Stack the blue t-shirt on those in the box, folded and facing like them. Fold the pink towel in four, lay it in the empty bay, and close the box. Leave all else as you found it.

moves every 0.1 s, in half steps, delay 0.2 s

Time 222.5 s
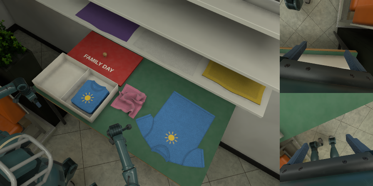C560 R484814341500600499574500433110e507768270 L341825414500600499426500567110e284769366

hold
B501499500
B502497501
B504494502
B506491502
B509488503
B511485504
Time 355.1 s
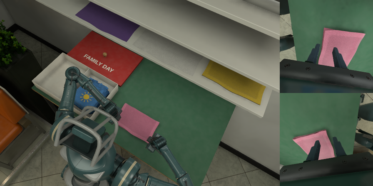C560 R537836345485595527442514420038e579782262 L483836385513599507558487580038e421765429

B499496479
hold
hold
hold
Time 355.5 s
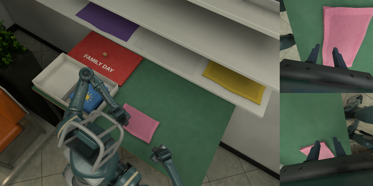C560 R544836331488595529433514427038e574782244 L495836378514599506567487573038e438765429

hold
hold
hold
R501500504500492497500 L508498509501506501500
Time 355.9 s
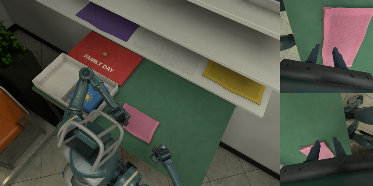C560 R543836332488595529433514427038e574782245 L494836378514599505567487573038e437765429

R505500509499484496503 L519498517501512504503
R508500514499476493500 L531498526500520506500
R508500517500468492503 L539496532501526507500
R507500519500464492500 L542496532504530507500
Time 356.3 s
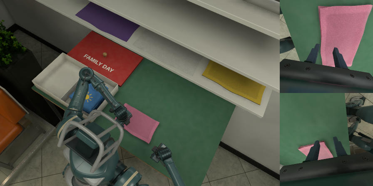C560 R544836333488595527439515422041e575782246 L497836380512599505572488569041e438765429

R505500520499466490500 L545498529504530507503
R505500520499466490500 L545498526504528507500
R505500520499464490503 L543498525501528507500
R504500518500464492500 L542500521501530507500
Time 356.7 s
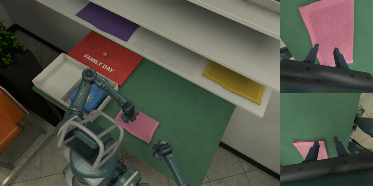C560 R545836337488596524462518409043e578782252 L506835387508600505585491551044e442767428

R501500518500464492500 L543500519504530507503
R500500517499466490500 L542500515504528507500e537496484
R500500517499466490500e506490533 L541500513503528506500
R498498516500464489500 L539500512501528507500
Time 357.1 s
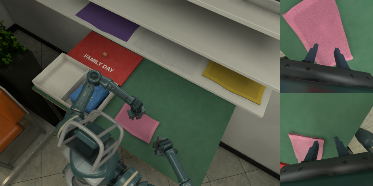C560 R546836341489597521489520403046e579782258 L515835391503600505595496531047e449768426

R495500515502464490503 L538500508501530507500
R494500517500466492500 L541502502501530507500
R491502520500466492500 L545502498500528506503
R488502520500464492500 L553502491499528504500
